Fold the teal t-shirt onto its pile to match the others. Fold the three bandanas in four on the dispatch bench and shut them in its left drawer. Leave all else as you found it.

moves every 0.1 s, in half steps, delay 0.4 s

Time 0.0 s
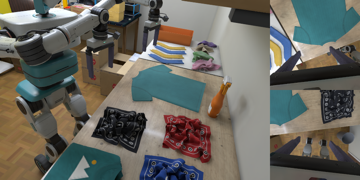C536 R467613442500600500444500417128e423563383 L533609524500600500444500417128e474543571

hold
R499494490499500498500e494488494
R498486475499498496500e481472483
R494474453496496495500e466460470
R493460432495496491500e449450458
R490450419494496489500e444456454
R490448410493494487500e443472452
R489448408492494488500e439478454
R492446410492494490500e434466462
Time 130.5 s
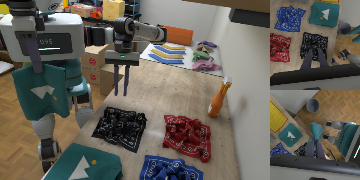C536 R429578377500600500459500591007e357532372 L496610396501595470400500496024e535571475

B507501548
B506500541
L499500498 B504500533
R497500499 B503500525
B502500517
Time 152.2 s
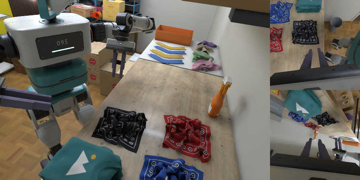C536 R442591352589537528467509594027e312579355 L487614433493592461401500517024e525573523

R497520486506500500500e506544500
R500524489506498500500e512548498
R505524496506496500500e520550495
R511526502506492500500e526548491
R521530512507490502500e535546486
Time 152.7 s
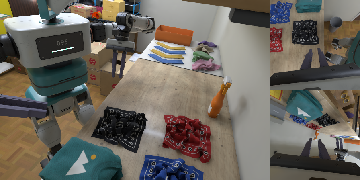C536 R440595347589535528468505595027e312587355 L487614433493592461401500517024e525573523

R528530520507486502500e543548483
R535530528505482502500
R540530537502480506500
R546530545500478506500
R549528555496474508500e576520469
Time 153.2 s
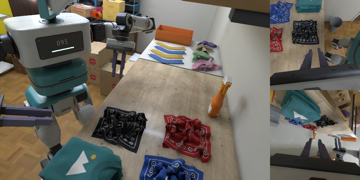C536 R444602348587533536462499592027e318601353 L487614433493592461401500517024e525573523

R549528561493470511500e582506467
R548528564489470512500e589500469
R545528567484470514500e591490470
R540528566478468516500e592478472
R535530562474468517500e593466474
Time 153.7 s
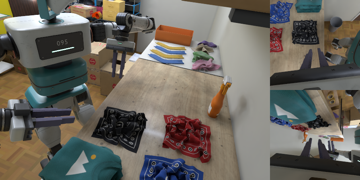C536 R456611361575538555442496582027e336611346 L487614433493592461401500517024e525573523

R527532554472470518500e588458480
R521532541469474519500e586450485
R515532531465476521500e581440489
R511532519463478521500e576438494
R506528506460480520500e568436500
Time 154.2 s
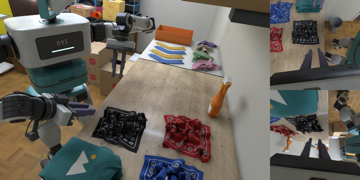C536 R468620380546561565419499559027e366604337 L487614433493592461401500517024e525573523

R502524495460482518500e561434504
R501518485461486516500e551436507
R500514477461490516500e548438511
R498510469463492515500e541440513
R497504467467494514500e532448514
